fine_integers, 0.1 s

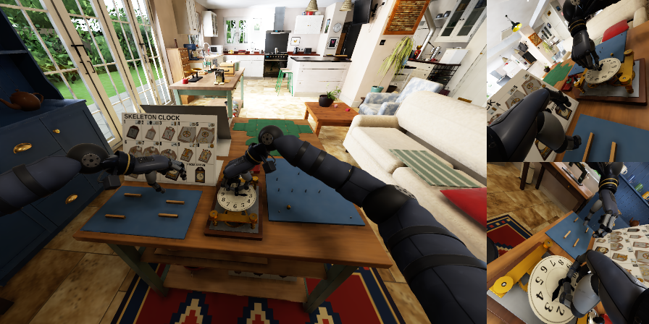R 527 56 96, 0 0 -100, -10 100 0, 3, tips 18 34 106, 18 58 108, 7 45 62, -10 43 55, -22 42 51. L 518 270 129, 18 -19 -97, -67 70 -26, 60, tips 15 -9 124, 24 -84 125, 6 -84 125, -10 -40 66, -22 -39 59. Base. Camera 137 6 512, 80 5 -60, 6 -100 0
52732,5559,9556,1562,-31343,29,293,1787,3355,10617,1824,5784,10827,662,4513,6220,-1010,4339,5545,-2194,4193,5079,51846,26953,12872,-11230,28073,-3703,5990,1496,-946,12427,2379,-8435,12527,622,-8437,12528,-981,-3987,6576,-2152,-3926,5945,0,0,0

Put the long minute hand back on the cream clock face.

52647,5567,9270,2108,-31310,32,0,1785,3915,10357,1927,5001,10412,662,4515,6211,-1024,4369,5523,-2124,4108,5143,51841,26955,12873,-11228,28073,-3701,5979,1504,-916,12424,2377,-8455,12527,618,-8471,12528,-984,-4051,6515,-2134,-3929,5954,-1,-3,0
